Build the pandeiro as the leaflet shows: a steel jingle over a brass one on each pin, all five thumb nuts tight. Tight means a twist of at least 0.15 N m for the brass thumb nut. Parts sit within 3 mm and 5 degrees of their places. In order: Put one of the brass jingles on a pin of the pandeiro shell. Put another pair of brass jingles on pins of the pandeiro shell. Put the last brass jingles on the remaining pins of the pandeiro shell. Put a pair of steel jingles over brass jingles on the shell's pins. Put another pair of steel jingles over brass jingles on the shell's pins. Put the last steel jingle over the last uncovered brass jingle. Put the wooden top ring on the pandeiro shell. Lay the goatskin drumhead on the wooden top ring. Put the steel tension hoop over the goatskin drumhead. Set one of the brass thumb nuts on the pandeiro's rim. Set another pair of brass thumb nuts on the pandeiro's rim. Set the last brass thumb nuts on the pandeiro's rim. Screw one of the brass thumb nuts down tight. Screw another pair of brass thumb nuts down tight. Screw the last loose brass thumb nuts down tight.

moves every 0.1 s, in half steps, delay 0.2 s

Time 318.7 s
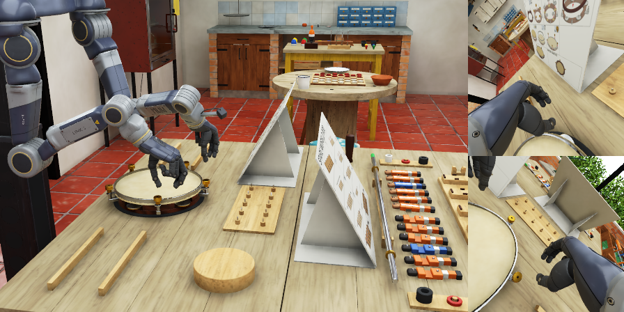C519 R452629564500600500600500502031t515524625i523570625m506570625r490540566l479539560e360614581 L474635642500600500463500407031t515476624i524431626m506430626r490460566l479461559e407607665

R503494430500514500500e543496514
R501494449500510500500
R500496476
hold
hold
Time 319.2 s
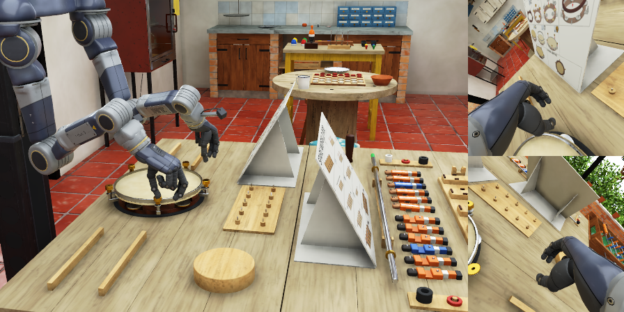C519 R453628547500600501600500492031t515524625i523570625m506570625r490540566l479539560e370613583 L474635642500600500463500407031t515476624i524431626m506430626r490460566l479461559e407607666

R498498502
B500499500
B501492500
B503478500
L499498496 B506463500
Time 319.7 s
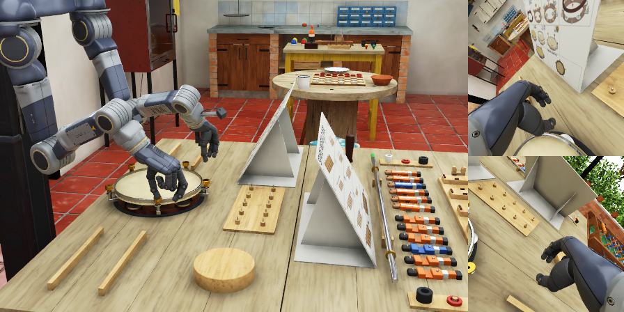C519 R453628546500600500600500492031t515524625i523570625m506570625r490540566l479539560e370613582 L474635642500600499463499407031t515476624i524431626m506430626r490460566l479461559e407607664

B507453499
B508450499
B507452499
B506461499
B504474500
